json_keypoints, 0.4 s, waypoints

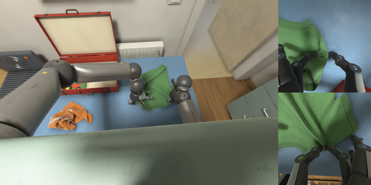R 405 -255 37, 0 -2 -100, 20 -98 2, 1, tips 0 -12 145, 23 77 145, 0 6 147, -23 78 145. L 420 -23 30, 1 -2 -100, -32 95 -2, 38, tips 0 29 145, 23 -103 129, 0 -27 146, -23 -101 131. Base. Head -5 64. Camera 116 -6 795, 44 -4 -90, -8 -100 0
{"right": {"points": [404.8, -251.8, 157.3, 402.7, -244.8, 37.1, 406.9, -264.9, 37.6], "thumb": [0.0, -12.4, 144.7], "index": [23.0, 77.2, 145.4], "middle": [0.0, 5.9, 147.0], "ring": [-23.0, 78.0, 145.3]}, "left": {"points": [419.0, -21.1, 150.2, 410.4, 4.3, 29.6, 428.8, -50.7, 30.7], "thumb": [0.0, 28.8, 145.0], "index": [23.0, -102.6, 129.1], "middle": [0.0, -26.9, 146.1], "ring": [-23.0, -100.9, 130.7]}, "base": [0.0, 0.0, 0.000], "head": [-0.083, 1.115]}

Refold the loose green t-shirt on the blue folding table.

{"right": {"points": [404.7, -251.9, 157.2, 402.7, -245.1, 37.0, 406.8, -264.7, 37.5], "thumb": [0.0, 2.4, 138.0], "index": [23.0, 77.1, 145.4], "middle": [0.0, -16.5, 134.3], "ring": [-23.0, 77.6, 145.5]}, "left": {"points": [419.9, -21.8, 139.4, 411.3, 2.8, 18.7, 429.3, -52.6, 20.1], "thumb": [0.0, 29.1, 144.9], "index": [23.0, -103.1, 129.4], "middle": [0.0, -26.7, 147.0], "ring": [-23.0, -103.2, 128.5]}, "base": [0.0, 0.1, 0.000]}
